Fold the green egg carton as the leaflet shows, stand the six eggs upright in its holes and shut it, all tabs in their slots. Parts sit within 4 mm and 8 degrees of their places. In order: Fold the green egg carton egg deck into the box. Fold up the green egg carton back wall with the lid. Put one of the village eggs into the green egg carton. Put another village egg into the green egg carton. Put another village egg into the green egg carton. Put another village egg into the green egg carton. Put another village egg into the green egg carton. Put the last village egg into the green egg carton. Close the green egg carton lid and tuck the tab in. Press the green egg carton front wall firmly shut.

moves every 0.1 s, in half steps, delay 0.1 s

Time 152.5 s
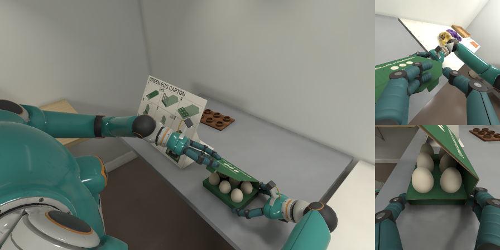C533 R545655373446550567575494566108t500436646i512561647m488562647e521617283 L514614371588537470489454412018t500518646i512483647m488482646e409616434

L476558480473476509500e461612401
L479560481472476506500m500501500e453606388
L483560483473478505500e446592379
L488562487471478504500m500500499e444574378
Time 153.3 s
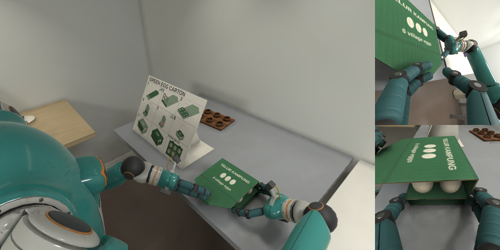C533 R545655373446550567575493565108t500436646i512560648m488561647e521617283 L507640365592535485520421442017t500518646i512483647m488484646e389651388

L499516497e488504470
L501504498498500499500
Li500498500
hold
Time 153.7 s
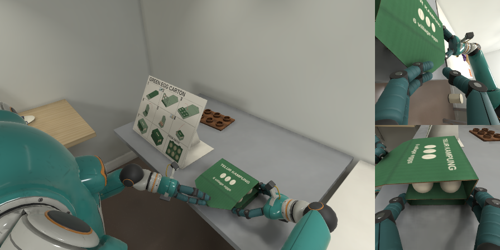C533 R545655373446550568575493565108t500436646i512560648m488561647e521617283 L507643365593534487523418448017t500518646i512484647m488483646e385653379

hold
L500508500513502499500i500497500
L498516499529506498500
L498520499536508496500i500496501
L500520500536508495500i500495501
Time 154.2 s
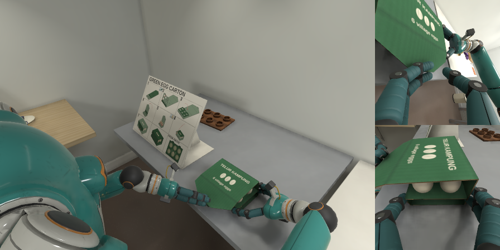C533 R545655373446550568575493565108t500436646i512560648m488561647e521617283 L507644365593535488522422442017t500518646i512485646m488483646e384653380

L501520503536510495500
L503518503536512496500
L505518504535512498500i500495502e507494543
L505516504536514496500
